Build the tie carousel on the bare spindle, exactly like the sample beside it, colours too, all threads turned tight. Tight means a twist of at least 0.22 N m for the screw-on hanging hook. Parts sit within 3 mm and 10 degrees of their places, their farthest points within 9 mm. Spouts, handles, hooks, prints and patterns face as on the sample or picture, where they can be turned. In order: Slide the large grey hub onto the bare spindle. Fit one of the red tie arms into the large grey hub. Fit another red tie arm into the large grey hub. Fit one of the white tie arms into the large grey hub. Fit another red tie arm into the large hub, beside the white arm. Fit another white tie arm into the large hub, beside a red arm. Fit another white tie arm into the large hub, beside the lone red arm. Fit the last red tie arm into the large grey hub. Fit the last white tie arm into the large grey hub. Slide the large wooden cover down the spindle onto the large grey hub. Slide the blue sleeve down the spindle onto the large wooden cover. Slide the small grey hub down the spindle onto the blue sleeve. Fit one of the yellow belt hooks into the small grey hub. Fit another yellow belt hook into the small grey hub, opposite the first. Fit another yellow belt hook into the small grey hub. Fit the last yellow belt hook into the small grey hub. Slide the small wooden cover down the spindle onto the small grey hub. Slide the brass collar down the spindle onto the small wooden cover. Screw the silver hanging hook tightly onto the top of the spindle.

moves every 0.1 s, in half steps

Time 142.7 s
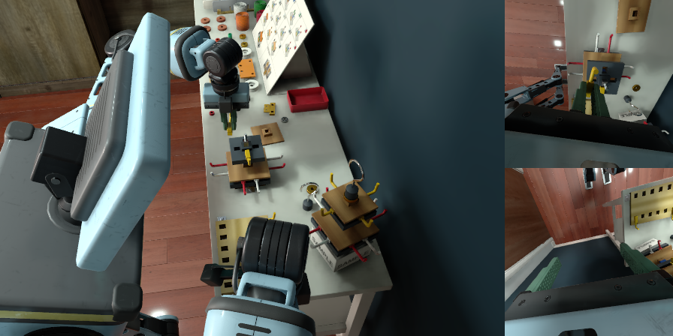C548 R506666319499600500487500599110e483628247 L482698466500600500600500500011e415662500

L554544531502474499500
L541548512502484499500
L520542504502492499500
L504524500
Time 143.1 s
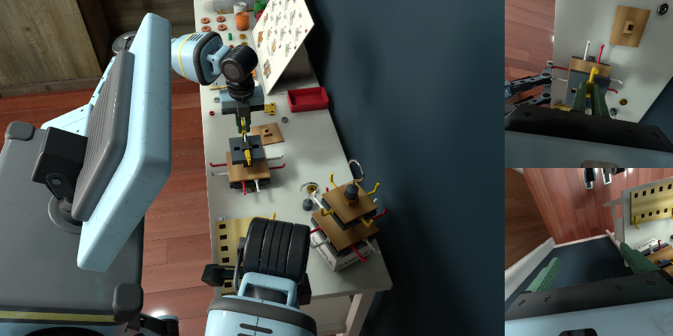C548 R506666319499600500487500599110e483628247 L490708471500600501599500513011e419663500

hold
hold
L502500499
hold
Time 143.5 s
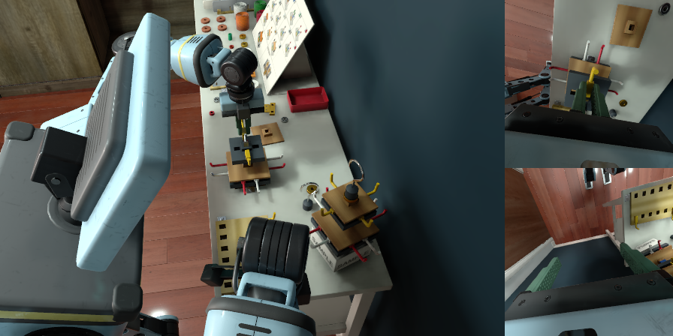C548 R506666319499600500487500599110e483628247 L490709470501600501599499514011e419663500

hold
hold
L500502500
L502506499500502500500
L502510499
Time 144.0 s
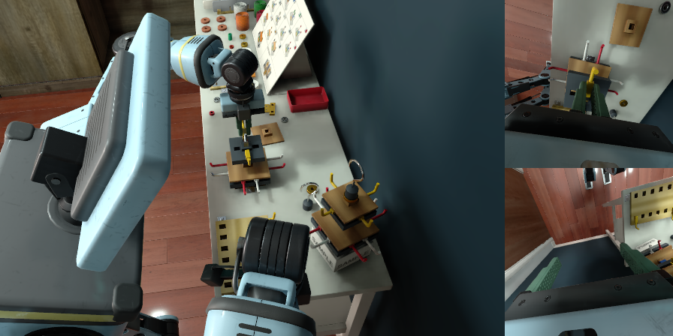C548 R506666319499600500487500599110e483628247 L491710470500600501599499513011e419663500

L502510499
L500510500497500499500
L500510500e496498502
L500512500500500500500e499496503
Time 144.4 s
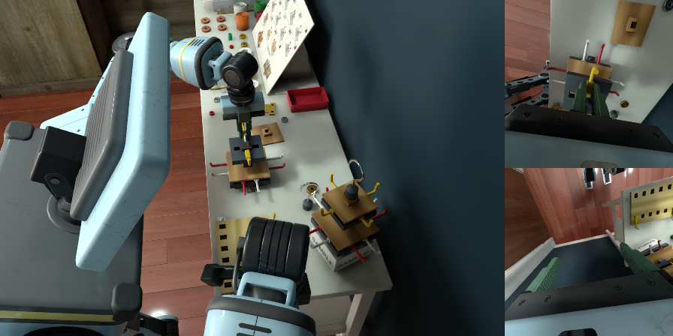C548 R506666319499600500487500599110e483628247 L491712470501600500599499513011e419663500

L500510500e501498502
L500512500
L500510500
L500508500
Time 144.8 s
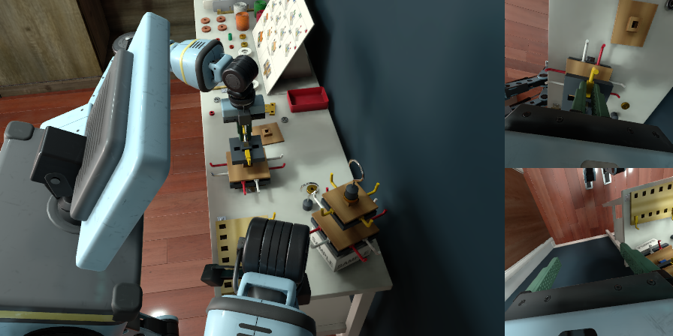C548 R506666319499600500487500599110e483628247 L491714470501600500599499512011e419663500

hold
hold
hold
L500500500500500500512
hold
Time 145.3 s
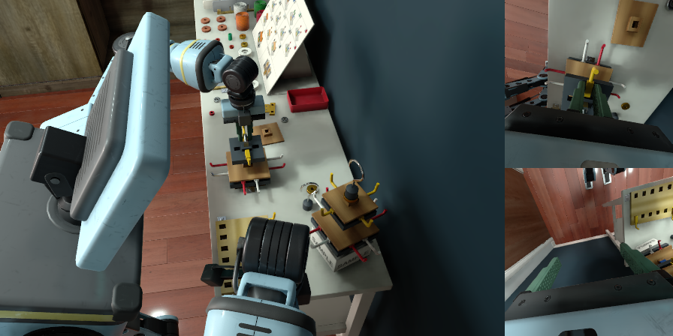C548 R506666319499600500487500599110e483628247 L491715470501600500599499512022e419663500

hold
hold
L500490500
L500470500
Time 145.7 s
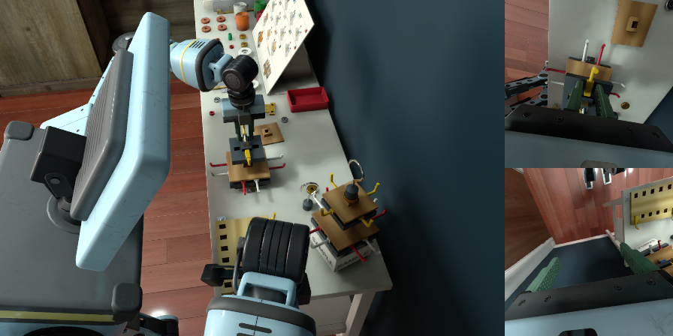C548 R506666319499600500487500599110e483628247 L491713470501600500599499512023e419663500

L500442500
L499416498
L502420481500508500500
L506450451500522500500e529470491
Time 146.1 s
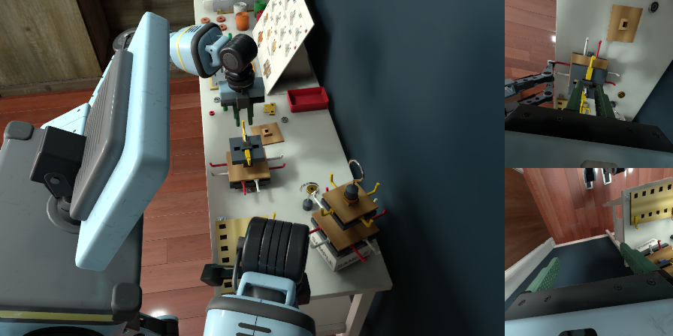C548 R506666319499600500487500599110e483627247 L491698467501600500600499508023e421660500

L511482429500532500500
L514502419500538500500
L511514418501538502500
L512520420500538500500
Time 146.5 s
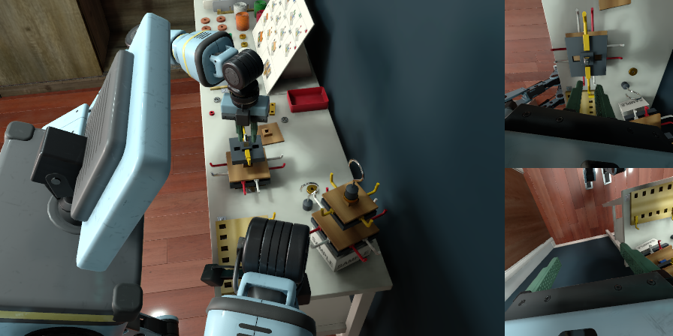C548 R506666319499600500487500599110e483628247 L493698452501600501599499484023e431655497

L512524420500538500500
L512526420500538500500e559482475
L514528419500538500500
L513528422497538499500
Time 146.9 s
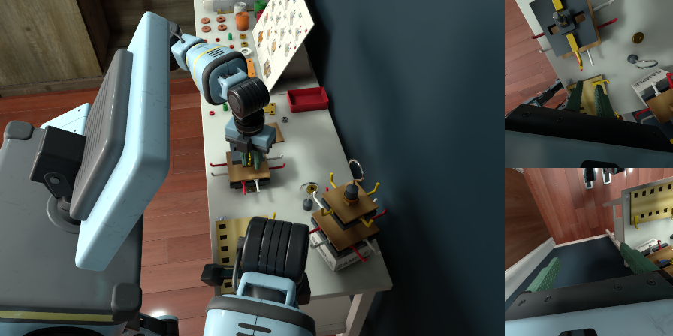C548 R506666319499600500487500599110e483627247 L496704432501600501588500453023e444652492

L511532423498538501500
L512532424500538500500
L513532424500536500500e564496458
L513530422499536498500e562496454
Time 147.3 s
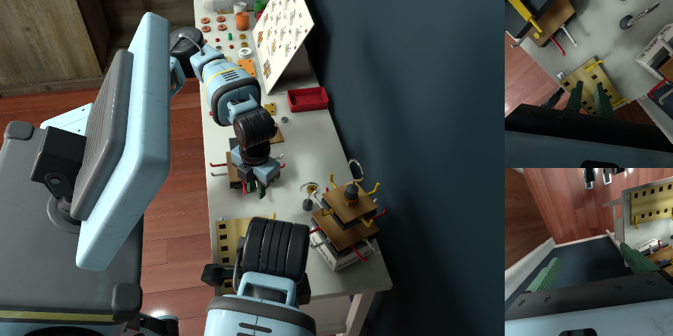C548 R506666319499600500487500599110e483628247 L498710418500600500574500433023e458651484

L513530422499538498500e563500449
L511530423500538500500
L511532423500538500500
L513532422497538499500
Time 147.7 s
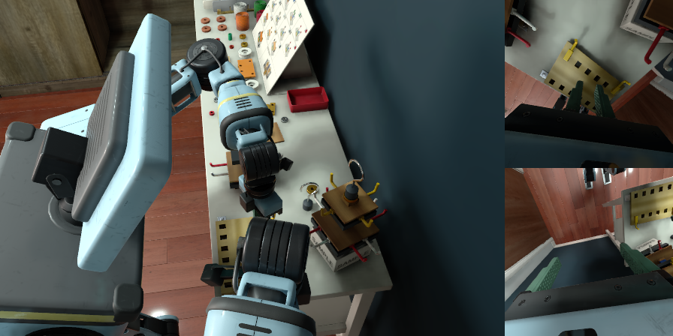C548 R506666319499600500487500599110e483628247 L501718398500600500548500412023e472653472

L513532422498538501500
L511532423500538500500e550512431
L512532424499536498500e544510432
L511534429499534498500
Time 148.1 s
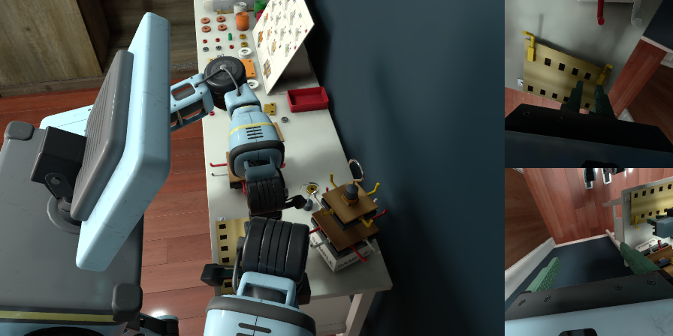C548 R506666319499600500487500599110e483627247 L503725381500600500522500402023e482656457

L507538444500528500500
L505538467500516500500
L503532488
L502516499
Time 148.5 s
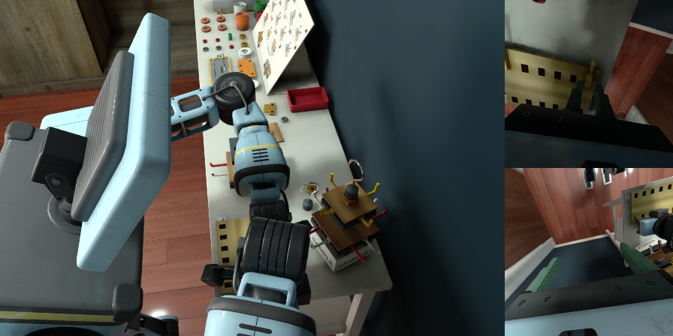C548 R506666319499600500487500599110e483628247 L504732375500600500512500401023e487661449

L500504500499500498500
hold
hold
hold
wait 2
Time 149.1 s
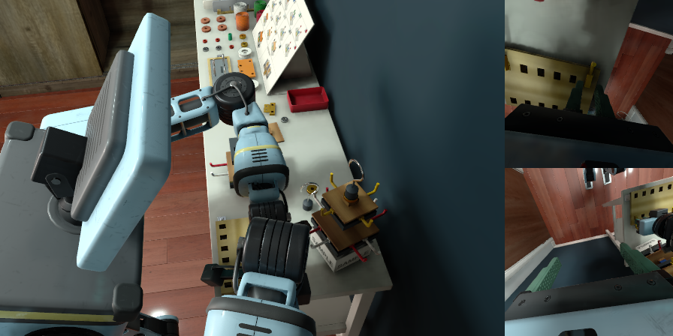C548 R506666319499600500487500599110e483628247 L504732375501600500512500401023e487661449

L500516500
L501534502
L500540500
L500534500
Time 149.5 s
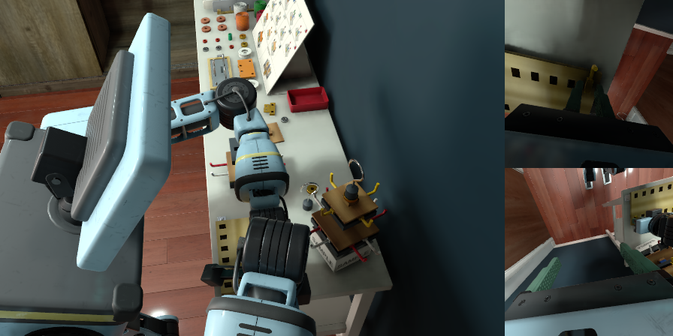C548 R506666319499600500487500599110e483628247 L504739375501600500512500401023e487665449

L500522500
L500510500
hold
hold
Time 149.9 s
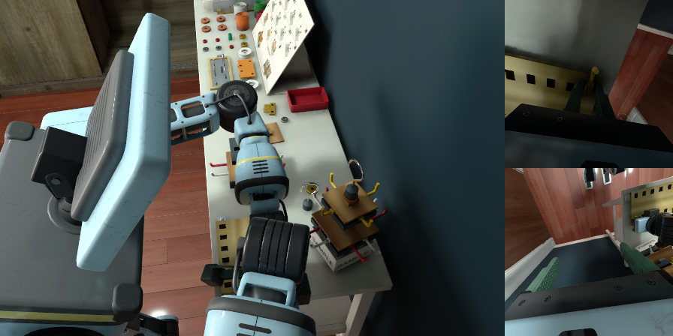C548 R506666319499600500487500599110e483628247 L504741375501600500512500401023e488666448

L500498500500500500477
hold
hold
hold
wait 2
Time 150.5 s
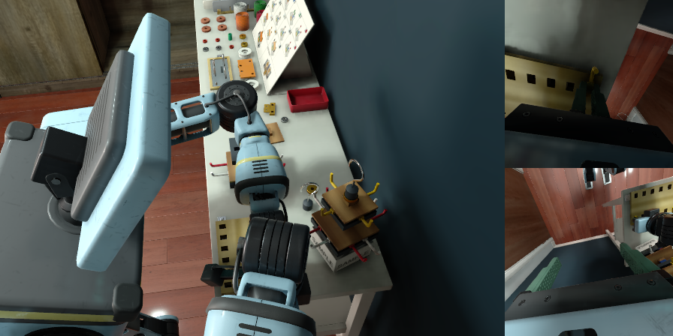C548 R506666319499600500487500599110e483628247 L504741375501600500512500401011e488666448

L500480500e499482498
L499456503500498500500e496468506
L496442511500490500500e491464515
L489446520500478500500
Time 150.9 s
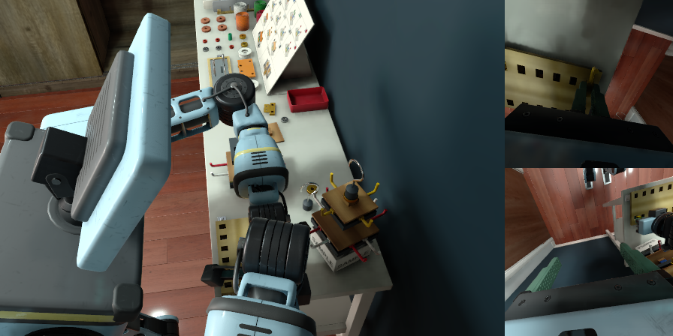C548 R506667319499600500487500599110e483628247 L504733376501600500515500401011e487661450

L488458527500468500500
L486476533501464502500
L485484535501462502500
L485484535500462500500
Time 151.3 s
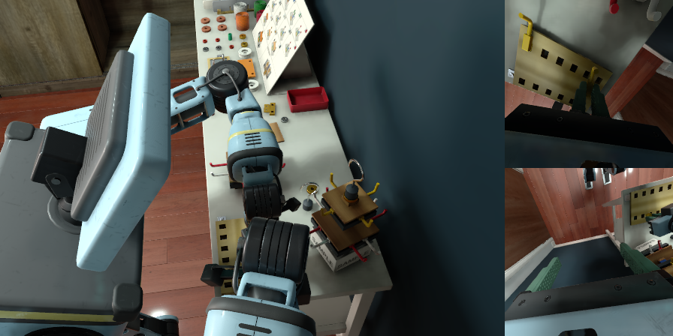C548 R506666319499600500487500599110e483628247 L501727383501600500540500408011e483657457

L485484535500462500500
L485486535500462500500e477486532
L484486533500462500500e478484528
L486484533500462500500
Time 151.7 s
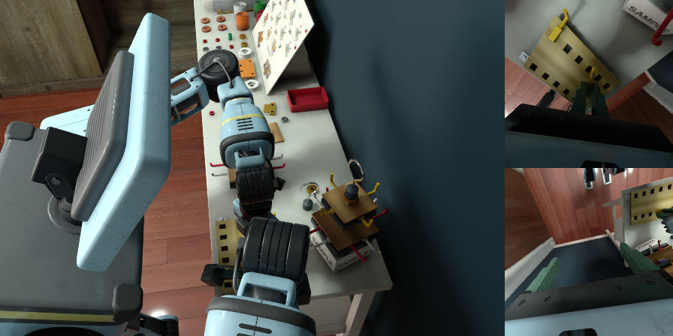C548 R506666319499600500487500599110e483628247 L498723390501600500564499424011e478655464

L485484535501462502500
L485486535501462502500
L485484535500462500500
L485484535500462500500
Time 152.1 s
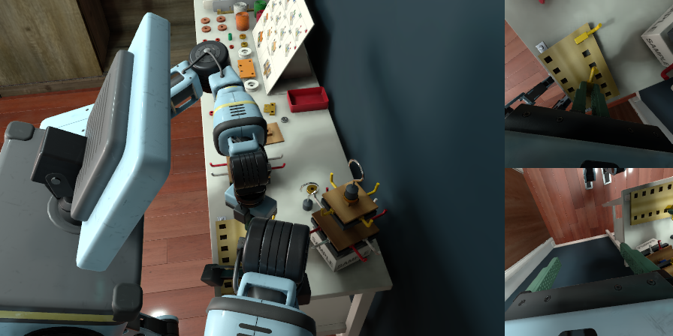C548 R506666319499600500487500599110e483628247 L495720397501600500582500442011e472653471

L487486534500462500500
L486486533500462500500e470488527
L484484533500462500500
L485484535501462502500
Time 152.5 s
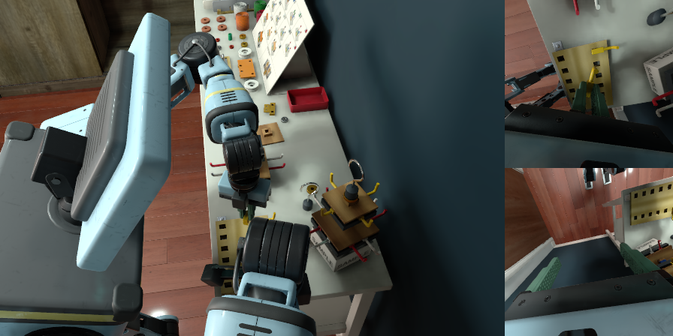C548 R506666319499600500487500599110e483628247 L492717405501600500596499472011e465651478

L485484535501462502500
L485486535500462500500
L485486535500464500500
L485484535500464500500
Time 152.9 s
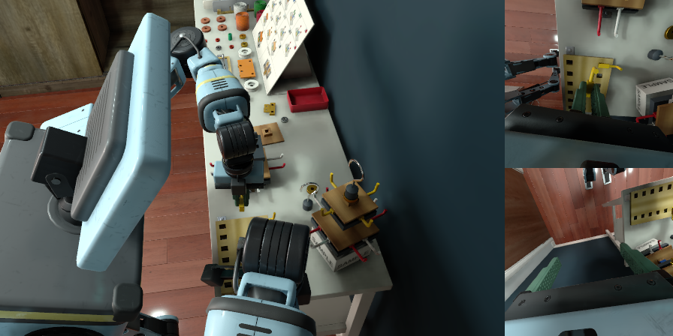C548 R506666319499600500487500599110e483628247 L489713413501600500600499500011e457651484

L484484533501462502500
L486484533501462502500e465496520
L487484534500462500500e461494520
L485486535500462500500e459498521
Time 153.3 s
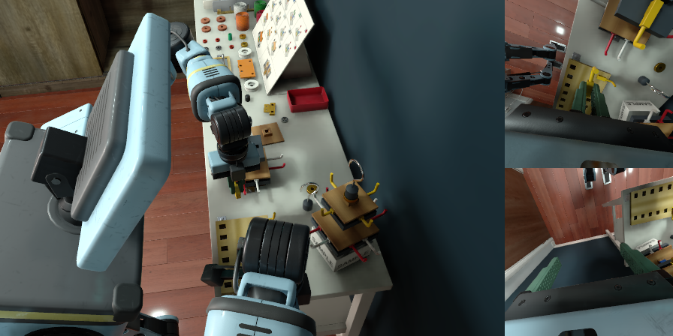C548 R506666319499600500487500599110e483628247 L486710420500600500597500525011e449651489

L485486535500462500500
L485484535500462500500
L485484535501462502500
L484486533501462502500
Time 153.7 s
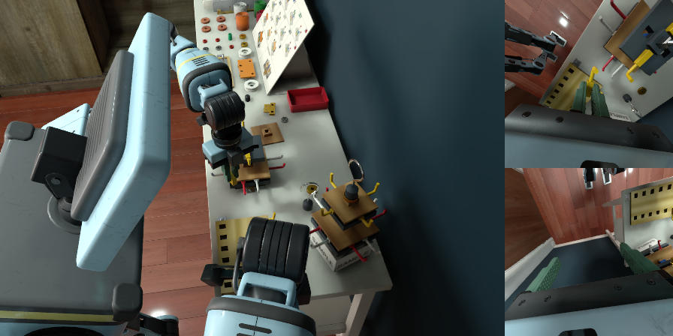C548 R506666319499600500487500599110e483628247 L483707428500600500585500552011e440652493

L487486534502462499500
L490488535502462499500
L492490536500462500500
L497492537500462500500
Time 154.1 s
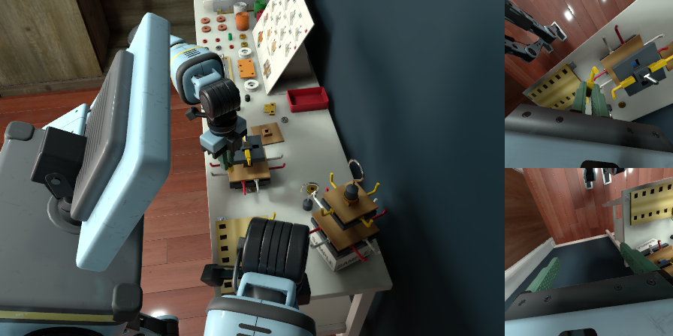C548 R506666319499600500487500599110e483628247 L480704435500600501567499574011e432654497

L500494538500462500500
L502496539500462500500
L505498540500462500500
L507498539500462500500
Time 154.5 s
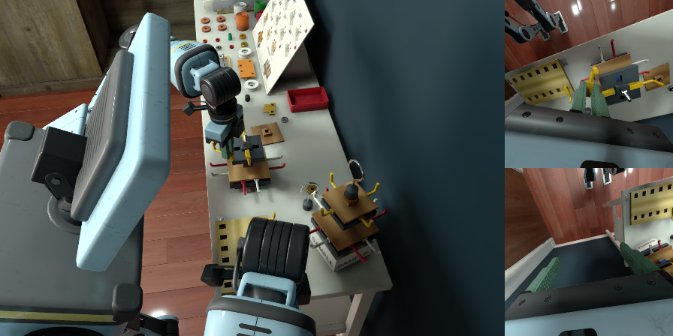C548 R506666319499600500487500599110e483628247 L480703445500600501539499592011e425657499

L507500539500462500500
L508500541500462500500
L508500541500462500500
L507500539502462499500
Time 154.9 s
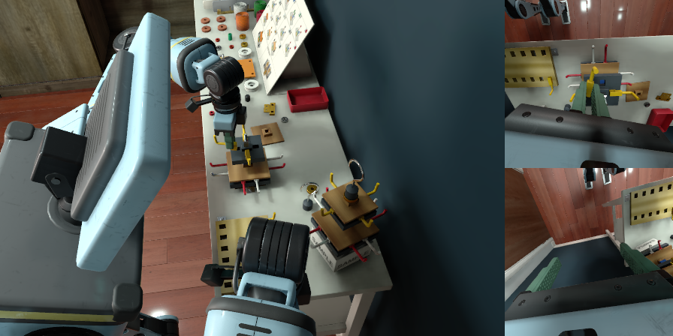C548 R506666319499600500487500599110e483628247 L482703454500600500511500599011e421660500

L506504537503464501500
L507512534501468502500
L505526522500480500500
L502534510499492498500
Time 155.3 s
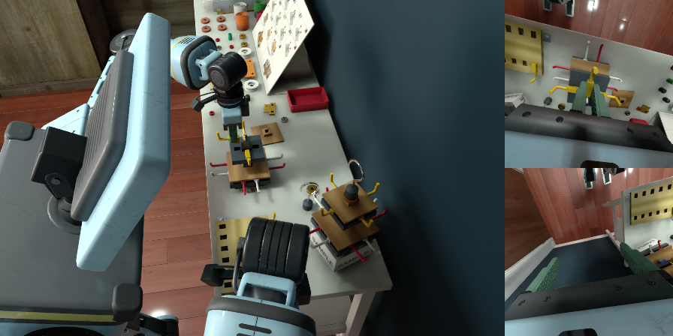C548 R506666319499600500487500599110e483628247 L483705460500600501489499599011e418662500

L499524503
L500510500500500500500
hold
L500500500
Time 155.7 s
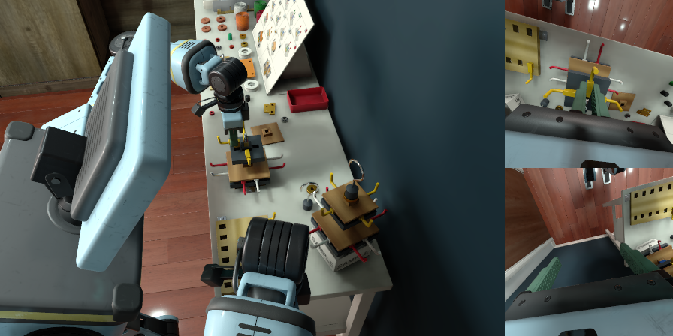C548 R506666319499600500487500599110e483628247 L483709461500600501488499599011e417663500

hold
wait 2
L500502500
L500506500e499496498
L500510500e500496500
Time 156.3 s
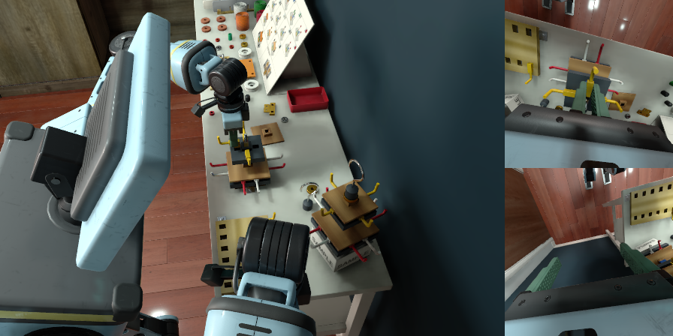C548 R506666319499600500487500599110e483627247 L483709461500600501488499599011e417662500

L500510500e500498500
L500512500
L500510500
L500510500
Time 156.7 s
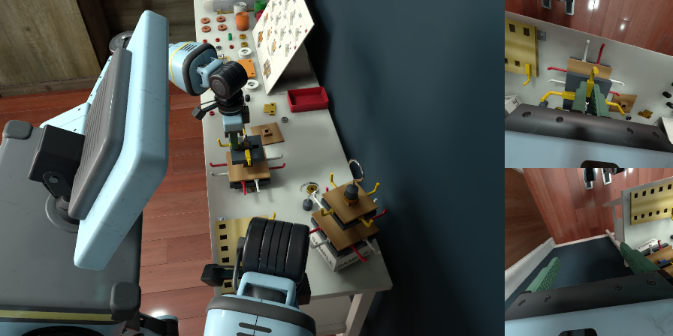C548 R506666319499600500487500599110e483627246 L483712461500600501488499599011e417662500

L500510500
L500510500
L500510500
L500508500
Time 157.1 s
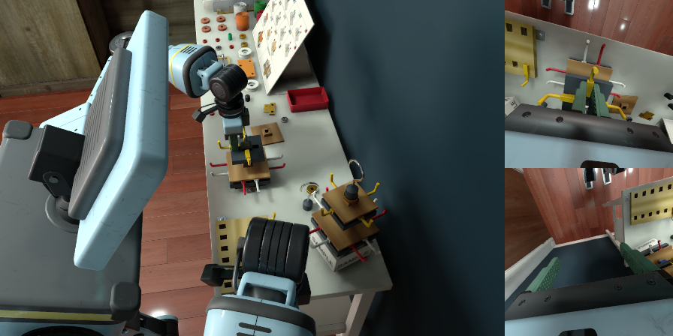C548 R506666319499600500487500599110e483627246 L483714461500600501488499599011e417663500

hold
hold
hold
L500500500501500502512
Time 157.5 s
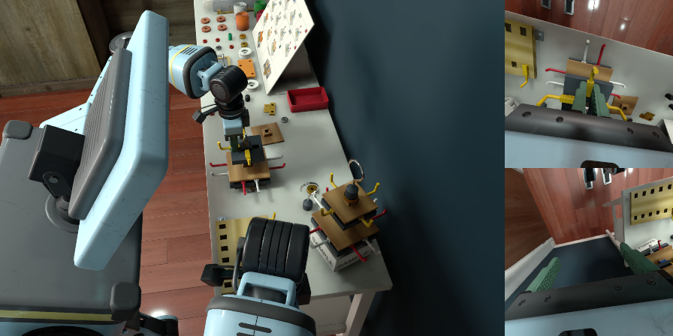C548 R506666319499600500487500599110e483627246 L483714461500600501488499599012e417663500

hold
hold
hold
L500488500
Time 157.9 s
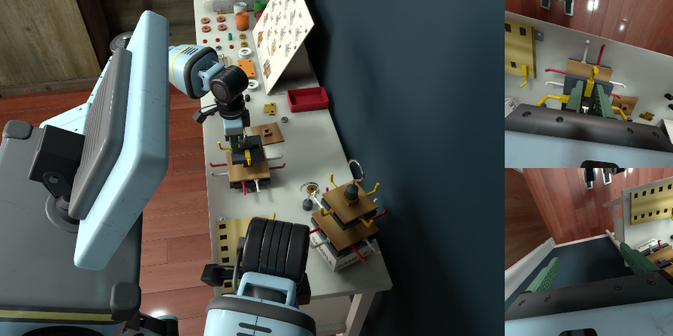C548 R506666319499600500487500599110e483627246 L483714461499600501488499599023e417663500

L500470500499500498500
L494456483
L484454455
Re498500501 L486476427e534474493
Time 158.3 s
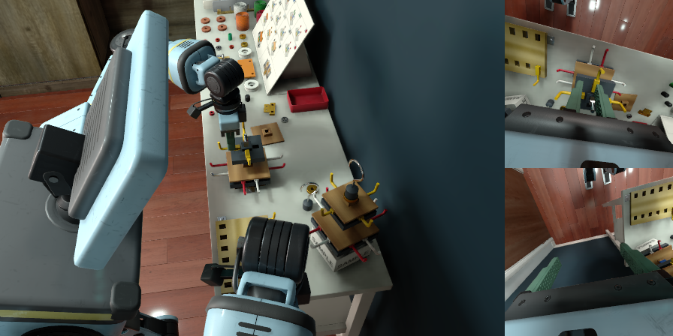C548 R506666319499600500487500599110e483627246 L481705454500600501488499599023e418661500

L501510411e557470489
L522536409e581470480
L539550412
L549556418
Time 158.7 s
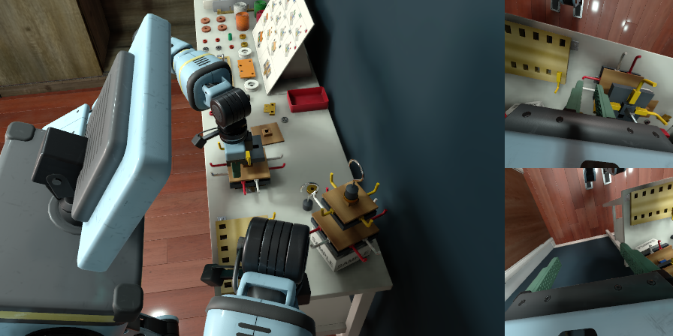C548 R506666319499600500487500599110e483627247 L487714435500600501488499599023e435655496

L555558422
L555560429
L553562432
L540558449e567512459
